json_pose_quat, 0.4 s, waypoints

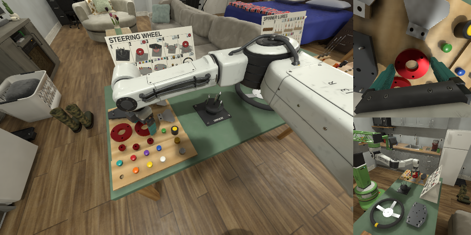R 833 182 19, 0 0 -100, -86 -51 0, 94. Base. Camera 512 166 436, 58 -24 -78, -39 -92 0
{"arm": {"position": [0.833, 0.182, 0.019], "rotation": [0.001, -0.868, 0.496, -0.001], "gripper": 0.094}, "base": [0.000, 0.000, 0.000]}

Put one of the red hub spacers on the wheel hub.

{"arm": {"position": [0.834, 0.182, 0.014], "rotation": [0.002, -0.868, 0.496, -0.002], "gripper": 0.075}}
